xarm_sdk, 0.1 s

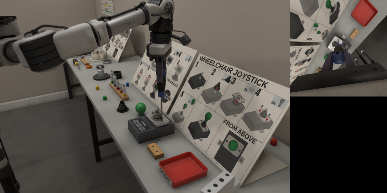R 653 -365 236, 0 0 -100, -79 -61 0, 31. Base. Camera 172 -988 541, 50 75 -43, 82 -57 -4
arm.set_servo_cartesian([653.0, -365.1, 236.4, 179.9, 0.2, -52.3])
arm.set_gripper_position(240)
base.move(0.0, 0.0, 0.0)

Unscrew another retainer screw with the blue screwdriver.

arm.set_servo_cartesian([653.1, -365.1, 259.5, 180.0, 0.2, -51.9])
arm.set_gripper_position(173)
base.move(0.1, 0.0, 0.0)
